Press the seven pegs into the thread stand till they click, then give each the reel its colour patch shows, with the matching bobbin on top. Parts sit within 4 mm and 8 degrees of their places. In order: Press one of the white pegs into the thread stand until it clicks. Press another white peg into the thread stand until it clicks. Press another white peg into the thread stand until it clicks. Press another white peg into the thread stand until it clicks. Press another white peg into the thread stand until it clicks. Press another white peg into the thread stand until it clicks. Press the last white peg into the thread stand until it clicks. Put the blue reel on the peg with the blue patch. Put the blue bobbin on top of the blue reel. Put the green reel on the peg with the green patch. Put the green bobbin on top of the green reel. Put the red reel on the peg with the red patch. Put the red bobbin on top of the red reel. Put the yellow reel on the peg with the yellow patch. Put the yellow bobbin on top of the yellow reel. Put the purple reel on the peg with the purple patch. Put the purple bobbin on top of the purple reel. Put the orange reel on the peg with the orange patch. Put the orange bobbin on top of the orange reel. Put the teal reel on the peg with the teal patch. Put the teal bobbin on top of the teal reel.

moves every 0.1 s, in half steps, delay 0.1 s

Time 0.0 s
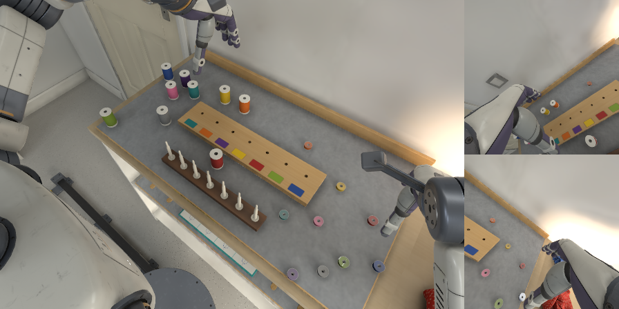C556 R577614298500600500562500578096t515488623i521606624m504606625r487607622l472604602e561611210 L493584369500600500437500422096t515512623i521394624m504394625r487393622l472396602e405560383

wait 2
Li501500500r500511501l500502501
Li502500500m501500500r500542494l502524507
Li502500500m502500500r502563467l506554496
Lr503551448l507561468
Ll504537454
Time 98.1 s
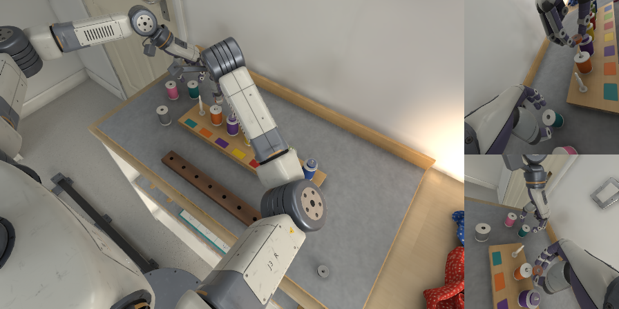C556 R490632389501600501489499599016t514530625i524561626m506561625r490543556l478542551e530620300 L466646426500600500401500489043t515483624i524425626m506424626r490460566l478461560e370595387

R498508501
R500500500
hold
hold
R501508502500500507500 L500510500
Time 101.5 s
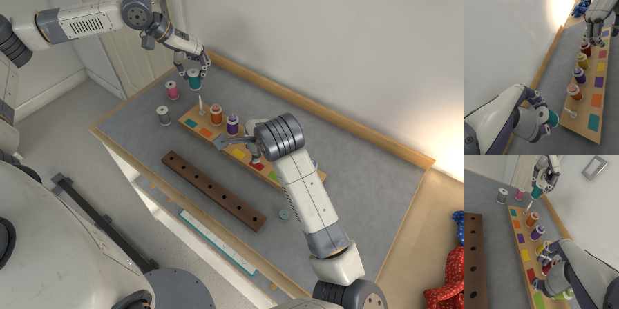C556 R515642345497600500489499599032t515523624i524571625m506571625r490540566l479539559e552634260 L472628408501600500402501482028t515476624i524433625m506433625r490459558l479460552e368587387

R559528404501500497500 L515484454l500499499
R558530405 L511500469
R556534406499500498500 L507512481r499498499l500499499
R549540418 L502514492
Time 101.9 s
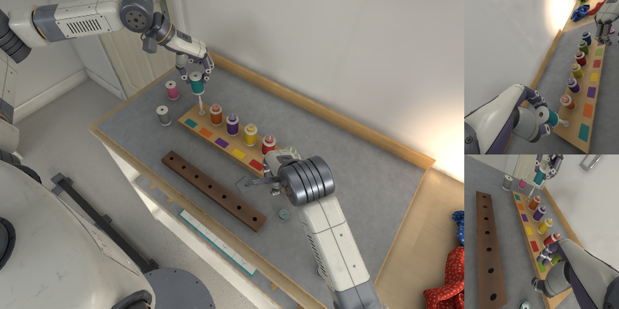C556 R526648326499600501489499599032t515523624i524571625m506571625r490541566l479539559e557634235 L475625400501600500402501480028t515476624i524433625m507433625r490458556l478459551e369584387

R540542433
R525540458499500498500
R515534479
R506522494
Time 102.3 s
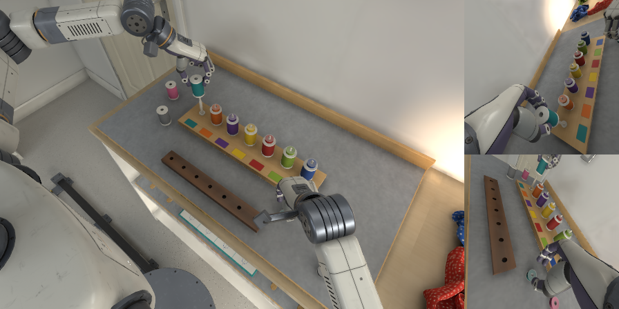C556 R533655315500600501489499599032t515523624i524571625m506571625r490541566l479539559e556629214 L475627399501600499402501481028t515476624i524433625m507433625r490457556l478459551e369585387

R502510499
hold
hold
hold
R500510500 L502506503498500501500
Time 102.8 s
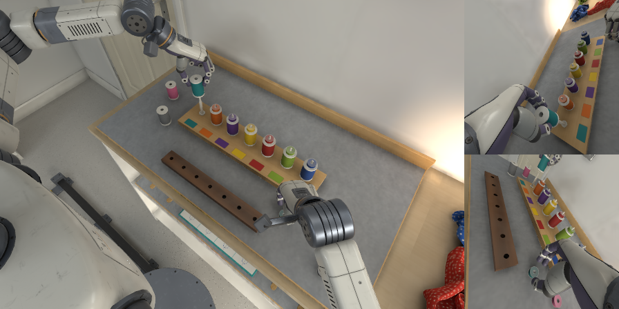C556 R534657314500600500489500599032t515523624i524571625m506571625r490541566l479539559e555629212 L475627399501600499402501481028t515476624i524433625m507433625r490457556l478459551e369585387

R500522500 L503514505497500502500
R500526500 L502524503
R500520500 L501530502
R500512500 L500540500498498501500
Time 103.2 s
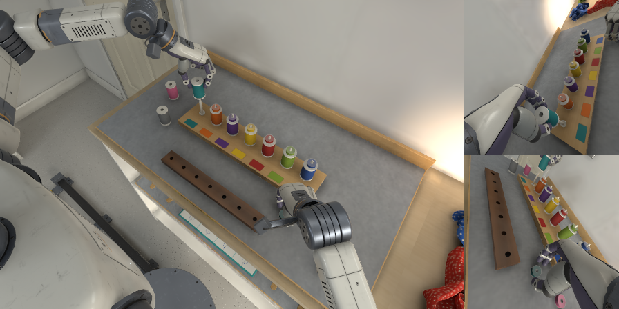C556 R534660314500600500489500599032t515523624i524571625m506571625r490541566l479539559e555630212 L476629400500600498402499481028t515476624i524433625m507433625r490457556l478459551e370585387

R500508500 L500550500
L500558500
L500560500
L500552500e500510500
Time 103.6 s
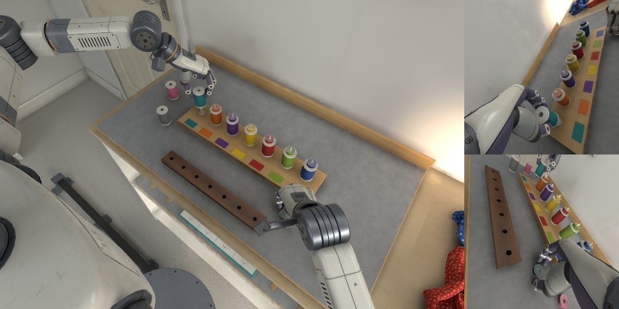C556 R534662314500600500489500599032t515523624i524571625m506571625r490541566l479539559e554631211 L476640400499600497402499480028t515476624i524433625m507433625r490457556l478459551e370589387

L499542498
L500526500
L500518500
hold
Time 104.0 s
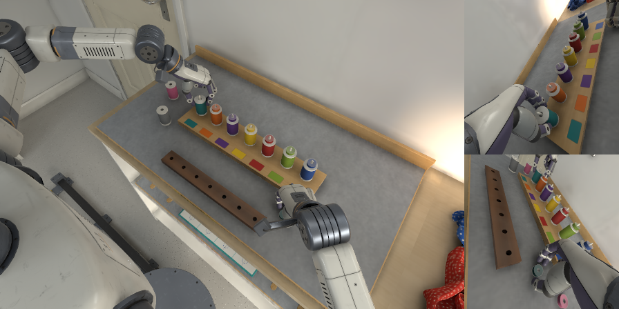C556 R534662314500600500489500599032t515523624i524571625m506571625r490541566l479539559e554632212 L476647400499600497402499480028t515476624i524433625m507433625r490457556l478459551e371591387

hold
hold
Rt500505500i500495500m500496500 Lt501494499i500503500m500502500
L500500500t501500500i500501500m500501500
Ri500495500m500496500 L500498500t500502500i500498500m500498500
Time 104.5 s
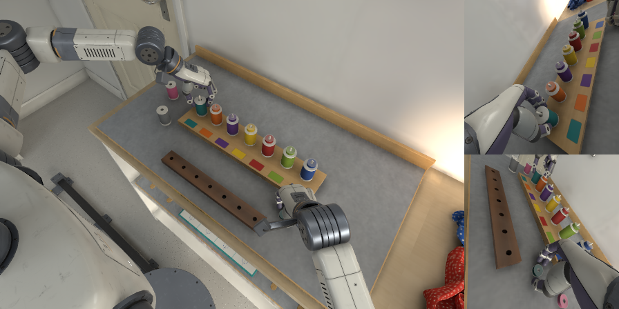C556 R534662314500600500489500599031t515524624i524570625m506570625r490541566l479539559e554632212 L476648400499600497402499480028t515476624i524433625m507433625r490457556l478459551e371591388

Rt500504500i500495500m500496500 L500498500t500504500i500496500m500496500
Rt500504500i500495500m500496500 L500490500t500510500i500489500m500488500r500501502l500501501
Rt500504500i500495500m500496500 L500480500t500515500i500483500m500482500r501503503l501502505
Rt500499500i500500499m500496501 L498466501t500511500m500486500r500501505l500501504
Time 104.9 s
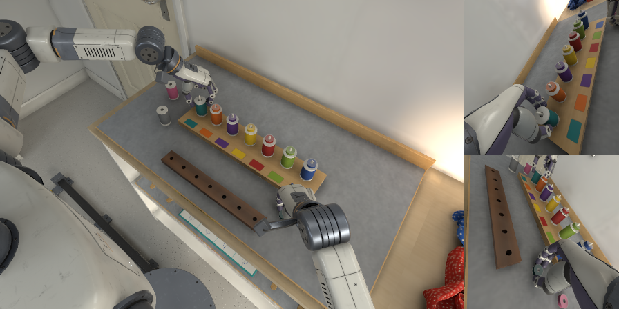C556 R534662314500600500489500599020t515529624i524564626m506564625r490541566l479539559e554632212 L476647400499600497402499480038t515481625i524428626m507428626r490457556l478459551e371591387

R498496501m500496501 L493456504500502500500i499493500r500501503l500501503
R498480504i500501500m500495500 L482448512r500499505l501501504
R492462510t501504499i500499500m500499499 L468446521502502499500r500501505l501501504
R481446529t501510498i499496499m500498498r500500498l500501499 L451448532502502499500r500501505
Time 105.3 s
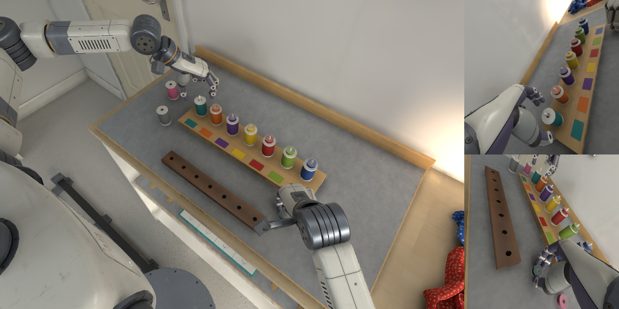C556 R534661314500600500489500599020t515527625i524564625m506560626r490541566l479539559e555632212 L474639401499600497402499481063t515492625i524415626m507414625r490459561l478461556e369589387

R465440549t500509498i499497499m500499498r500500497l500500498 L441450538502504499500r500500502
R452446569m500498499l500500497 L436456541500504500500r500500501l500500501
R443454585i500497499m500497499r500500497l501500497 L435460543500504500500e460494483
R437464591t501508498i500496499m500496499r500500497 L433460544501506502500e462490482
